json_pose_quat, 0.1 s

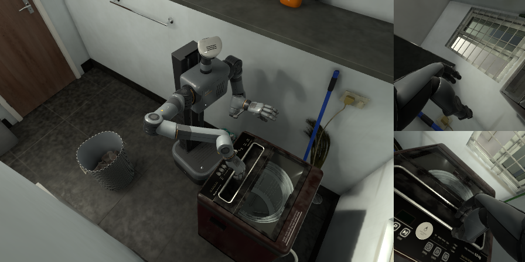R 544 -271 1046, -16 -4 -99, 97 20 -16, 25, tips 17 26 123, 25 67 124, 6 67 124, -14 68 121. L 487 81 1118, 84 33 -43, -50 14 -86, 78, tips 17 0 124, 28 -94 125, 6 -94 125, -17 -94 121. Base. Camera 819 -791 2237, -41 38 -83, 69 72 -1
{"right": {"position": [0.544, -0.271, 1.046], "rotation": [0.050, -0.630, -0.773, 0.064], "gripper": 0.025, "thumb": [0.017, 0.026, 0.123], "index": [0.025, 0.067, 0.124], "middle": [0.006, 0.067, 0.124], "ring": [-0.014, 0.068, 0.121]}, "left": {"position": [0.487, 0.081, 1.118], "rotation": [0.481, -0.616, 0.581, -0.228], "gripper": 0.078, "thumb": [0.017, 0.000, 0.124], "index": [0.028, -0.094, 0.125], "middle": [0.006, -0.094, 0.125], "ring": [-0.017, -0.094, 0.121]}, "base": [0.000, 0.000, 0.000]}

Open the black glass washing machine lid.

{"right": {"position": [0.544, -0.272, 1.045], "index": [0.025, 0.067, 0.125], "middle": [0.006, 0.066, 0.124], "ring": [-0.015, 0.068, 0.121]}, "left": {"position": [0.482, 0.036, 1.099], "rotation": [0.462, -0.590, 0.598, -0.284], "thumb": [0.017, 0.001, 0.124], "index": [0.028, -0.093, 0.125], "ring": [-0.017, -0.095, 0.121]}}
